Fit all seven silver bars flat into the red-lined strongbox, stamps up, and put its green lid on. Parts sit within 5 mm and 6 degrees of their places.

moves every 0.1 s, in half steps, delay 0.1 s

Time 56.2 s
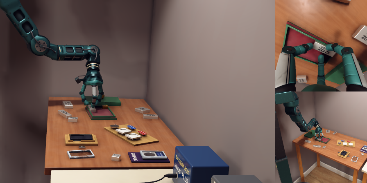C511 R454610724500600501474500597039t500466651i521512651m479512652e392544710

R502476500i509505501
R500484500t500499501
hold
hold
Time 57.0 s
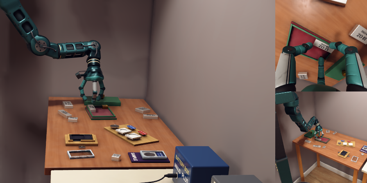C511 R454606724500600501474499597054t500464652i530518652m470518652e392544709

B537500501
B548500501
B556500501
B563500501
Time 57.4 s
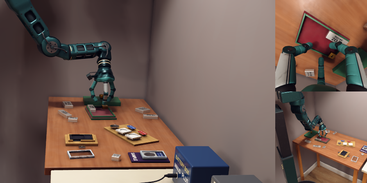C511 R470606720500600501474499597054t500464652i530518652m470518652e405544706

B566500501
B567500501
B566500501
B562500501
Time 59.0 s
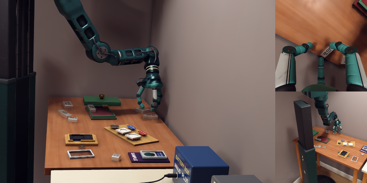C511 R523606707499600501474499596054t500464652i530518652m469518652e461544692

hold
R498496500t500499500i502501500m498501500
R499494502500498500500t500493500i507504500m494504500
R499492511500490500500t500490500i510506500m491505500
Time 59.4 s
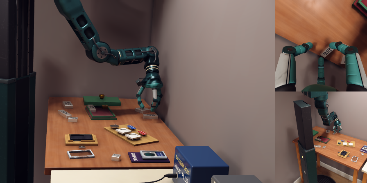C511 R523605707500600501474499596056t500463652i531518652m469518652e461544692

R498492523500478500500
R493494551500456500500m495503500
R486498582500436498500i502501500
R478500609500420498500
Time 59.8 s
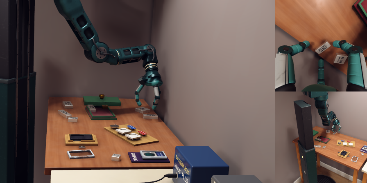C511 R522604715499600501452499588075t500454652i540523652m461523652e459545693

R477502621500414500500
R480510615500416500500
R484518597500424500500
R490526567502446500500
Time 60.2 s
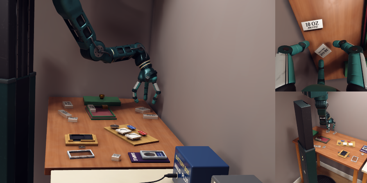C511 R517605738499600499411500546076t500454652i540523652m460523652e454544701

R495528538502468500500
R498524515502484500500
R499514504
hold
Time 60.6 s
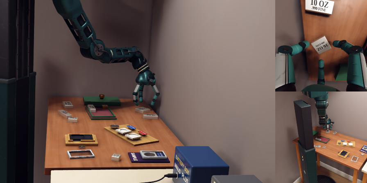C511 R516610746500600499403500525076t500454652i540523652m460523652e453543704

hold
hold
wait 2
R500504498
R498508500
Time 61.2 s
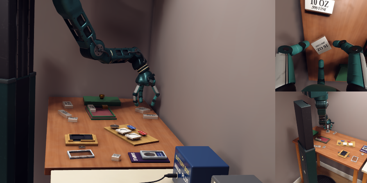C511 R516611746500600500403500525076t500454652i540523652m460523652e453544703

R498516500
R498522500
R498528500
R500526500
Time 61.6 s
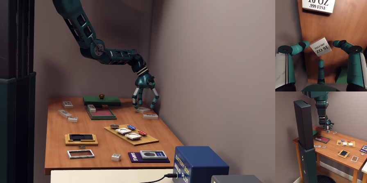C511 R516615745500600500403500525076t500454652i540523652m460523652e454543704

R500520500
R500512500
hold
hold
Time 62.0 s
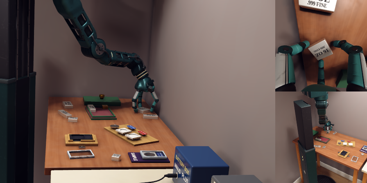C511 R516618746500600500403500525076t500454652i540523652m460523652e454542705

hold
Rt500505500i496498500m504498500
hold
Rt500505500i496498500m504498500
Rt500505500i496498500m504498500
Rt500505500i496498500m504498500
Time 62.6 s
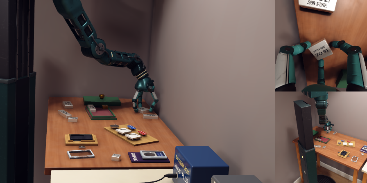C511 R516618746500600500403500525068t500459652i537521652m463521652e454542705

Rt500499500i496498500m504498500
R500500500t500499500i496497500m500500501
Ri496497500m499500500
Ri496497500
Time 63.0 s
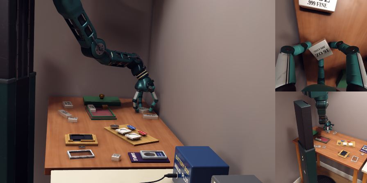C511 R516618746500600500403500525063t500459653i533519652m465520653e454542705

Ri496498500
Ri496497500
Rt500507499i492496498m509495498
Rt500520494i477487489m524486491
Rt500531488i465480478m537479481
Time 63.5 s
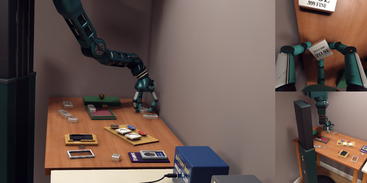C511 R516618745500600500403500525059t500460653i529517653m465520652e454542705

Rt500532486i463479476m539478478
Rt500532487i469482480
Ri476486486
Rt500532487i478487487m539477478
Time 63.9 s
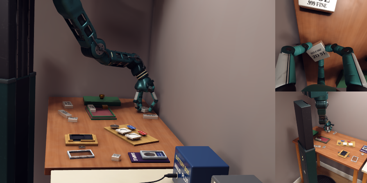C511 R516618746500600500403500525047t500463652i518510648m467519651e454542705

Rm538476478
R500496500m538476478
R500492500m538476478
R500480500500502500500m538475478
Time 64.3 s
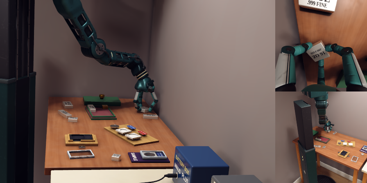C511 R516618746500600500403500525047t500463652i518510649m467519651e454542705

R498464499m538475478
R488452493500504500500t500532486i478488487m537474477
R471446483500508500500m537474477
R449448470500514498500m537474477
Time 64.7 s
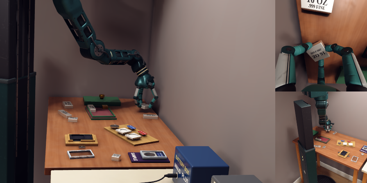C511 R515613745500600500404500527047t500463652i518510649m467519651e452544703

R427458457500520500500m537473477
R407470445500524500500i479488488m537473477
R395482438500526500500m537473477
R390494433500526500500m537472477
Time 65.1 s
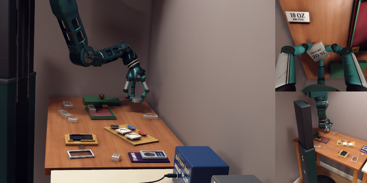C511 R501604737500600500408500539047t500463652i518510649m467519651e441552694

R389498431500526500500i480489489m537472477
R390498433502526500500m537472476
R390500435502526500500m537472476
R400506439502524500500m537471476
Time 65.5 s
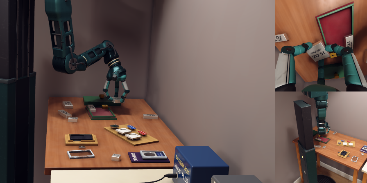C511 R478603723501600501417500555047t500463652i518511649m467519651e426558679

R417514449500522500500i481489490m537471476
R441522462500518500500t499533485m537471475
R465528478500512502500i482490490m537471475
R483526490499506502500t499532486i482490490m536471476
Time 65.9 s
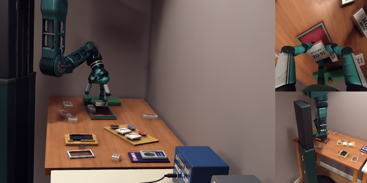C511 R461606712502600502426500568047t500463651i518511649m467519651e417559665

R493516498497502503500i482490491m535471477
R498506500497500503500t499531486i483490491m536471476
Rt499532486m536470475
Rt499532486i483491491m536470475
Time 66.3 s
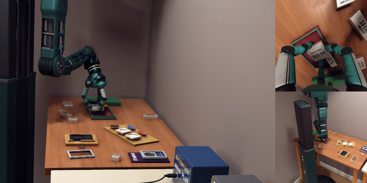C511 R459611711500600500428500570048t500463651i519511650m467519651e417559664

Rt499532486i484491492m535470476
Rt499531486m535470476
R500498500t499531486m535470476
Rt499532486i485491492m535469476
Rt499532486i485492493m535469476
Rt499531486m535469476
